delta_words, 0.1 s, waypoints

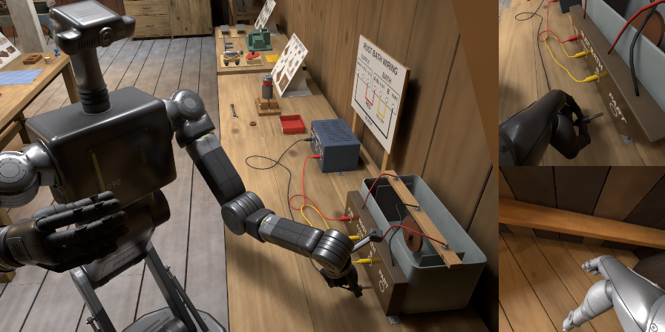R -202 318 403, 86 -9 51, 43 -43 -80, 96, tips 15 -12 123, 21 106 124, 4 106 125, -13 107 122, -28 104 102. L 243 793 623, 42 87 -27, 12 -34 -93, 2, tips 18 -34 106, 18 -57 108, 6 -45 63, -10 -43 56, -22 -42 51. Base. Camera 840, -2 55 84, 100 3 0

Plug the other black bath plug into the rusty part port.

R left 1 away 1 tipaway 0 L right 2 down 1 ccw 1 close 2t501492496i502509494m500500500r500500501l500500500 B500500500
